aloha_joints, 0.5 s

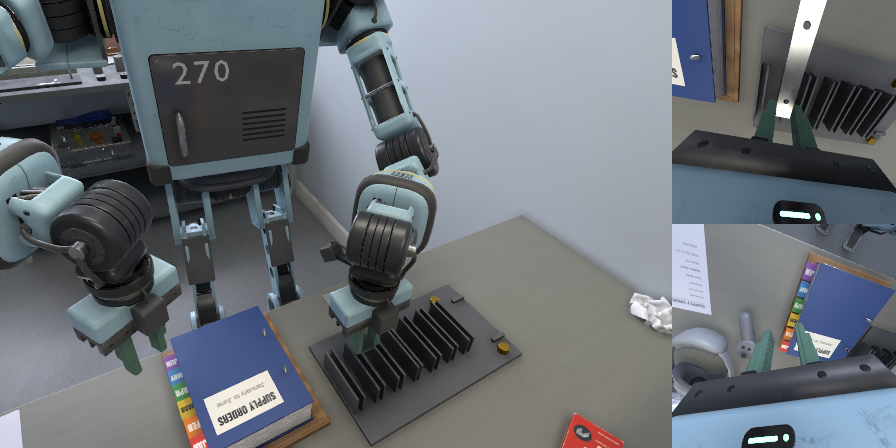R joints 87 43 -89 101 76 -82 -158, 459 -210 905, 0 -1 -100, -61 79 -1, 30. L joints 57 8 -46 75 35 -105 49, 501 94 842, -3 4 -100, -13 99 4, 21. Torso joints 495. Base. Camera 852 -145 1385, -71 35 -61, 39 92 7
[0.992, 0.141, -0.808, 1.306, 0.617, -1.827, 0.863, 0.19, 1.513, 0.742, -1.561, 1.763, 1.319, -1.438, -2.762, 0.28, 0.495, 0.000, 0.000, 0.000]

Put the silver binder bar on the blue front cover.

[1.010, -0.029, -0.874, 1.190, 0.565, -1.753, 0.957, 0.00, 1.514, 0.742, -1.560, 1.764, 1.319, -1.439, -2.762, 0.28, 0.495, 0.000, 0.000, 0.000]
